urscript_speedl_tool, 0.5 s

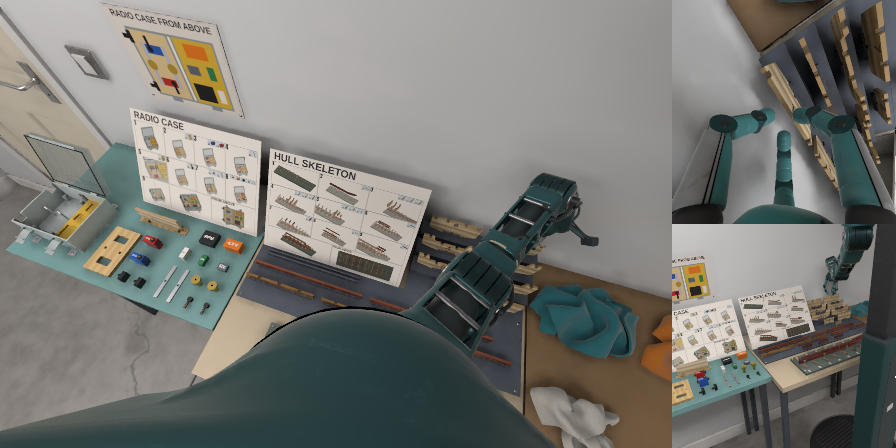R 478 679 398, 5 99 15, -98 7 -18, 26, tips 0 -21 153, 18 10 153, -18 11 153. Base. Camera 1642, 0 85 53, 100 0 0

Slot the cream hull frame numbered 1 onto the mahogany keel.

speedl(in_tool([0.007, 0.004, 0.027, 0.00, 0.00, 0.00]), a=5)
rq_move(211)
set_thumb([0.000, 0.000, 0.000])
set_index([0.000, 0.000, 0.000])
set_middle([0.000, 0.000, 0.000])
set_base([0.000, 0.000, 0.000])
